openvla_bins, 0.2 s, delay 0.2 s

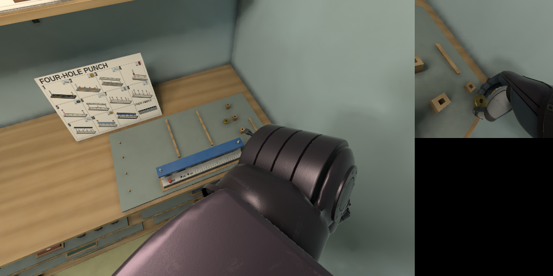R 263 37 821, 0 49 87, 80 -53 30, 23, tips 13 19 104, 21 55 105, 5 56 106, -8 34 50, -18 33 46. Base. Head -48 60. Camera 779, 0 -50 -87

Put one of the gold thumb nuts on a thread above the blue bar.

128 122 118 128 128 128 26 129 129 128 128 127 128 128 128 128 128 129 127 128 128 127 128 128 128 128 128
